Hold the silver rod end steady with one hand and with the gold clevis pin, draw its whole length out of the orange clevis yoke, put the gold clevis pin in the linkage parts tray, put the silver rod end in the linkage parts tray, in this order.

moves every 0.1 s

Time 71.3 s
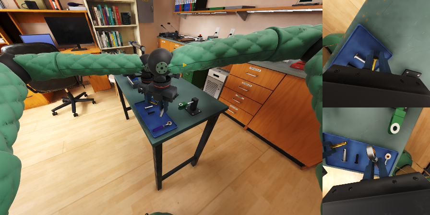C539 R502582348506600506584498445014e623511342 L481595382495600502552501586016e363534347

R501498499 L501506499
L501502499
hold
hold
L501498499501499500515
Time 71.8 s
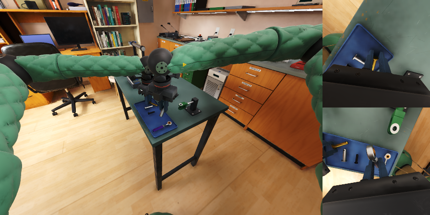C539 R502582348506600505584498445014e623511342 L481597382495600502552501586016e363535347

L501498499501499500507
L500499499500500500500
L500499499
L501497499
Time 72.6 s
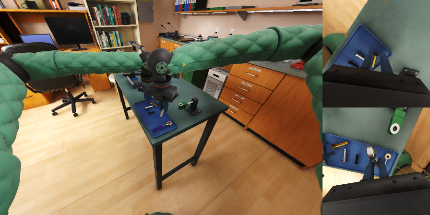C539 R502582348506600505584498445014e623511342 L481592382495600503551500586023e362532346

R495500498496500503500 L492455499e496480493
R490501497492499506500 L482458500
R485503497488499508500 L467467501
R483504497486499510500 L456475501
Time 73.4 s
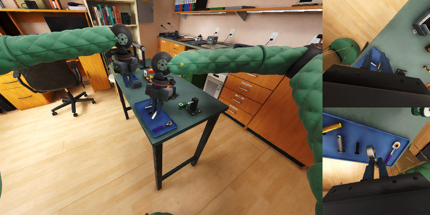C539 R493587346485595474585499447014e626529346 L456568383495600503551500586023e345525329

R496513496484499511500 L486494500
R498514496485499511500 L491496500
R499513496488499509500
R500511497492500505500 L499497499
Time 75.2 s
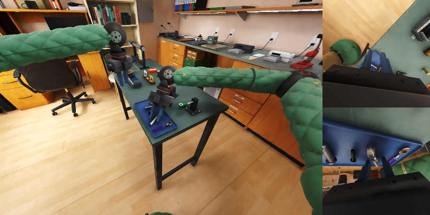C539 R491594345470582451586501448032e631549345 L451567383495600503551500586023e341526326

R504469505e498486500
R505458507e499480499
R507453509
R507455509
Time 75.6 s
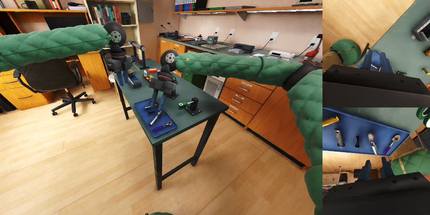C539 R493580348470582451586501448032e632540344 L451567383495600503551500586023e341526326

R506463506
R504473504
R502481503e497493501
R502489501
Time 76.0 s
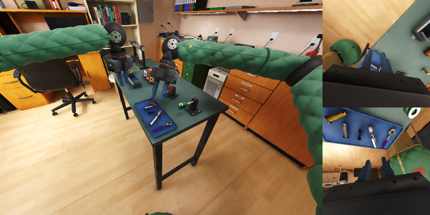C539 R495568351470582451586501448032e632536344 L451567383495600503551500586023e341526326

R502494500
hold
hold
hold
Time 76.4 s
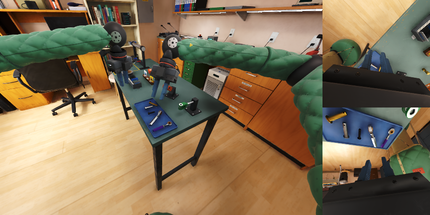C539 R495567351470582451586501448032e632535343 L451567383495600503551500586023e341526326

hold
hold
hold
hold
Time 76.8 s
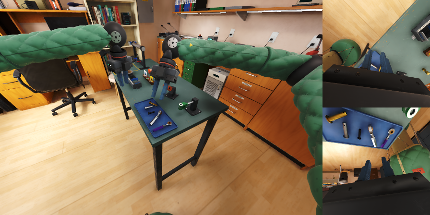C539 R495567351470582451586501448032e632535343 L451567383495600503551500586023e341526326

done
